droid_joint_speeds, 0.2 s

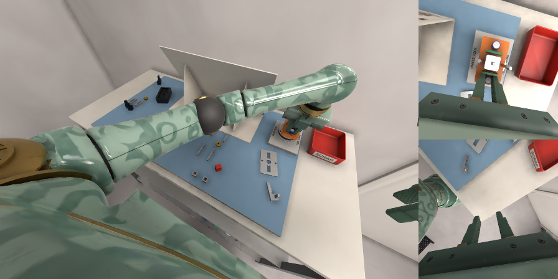R joints 130 56 -103 130 -104 108 -31, 368 -220 209, 0 0 -100, 93 -37 0, 36. L joints 80 -8 -60 60 87 -123 -82, 590 -52 93, 23 0 -97, 0 -100 0, 15. Torso joints 287. Base. Head 30 52. Camera 151 37 466, 53 31 -79, 50 -86 0

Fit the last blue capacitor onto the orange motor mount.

[0.00, 0.00, 0.00, 0.01, 0.00, 0.00, 0.00, 0.68, 0.00, -0.01, 0.00, 0.00, 0.00, 0.00, 0.00, 0.73, 0.000, 0.000, 0.000, 0.00, 0.00, 0.00]
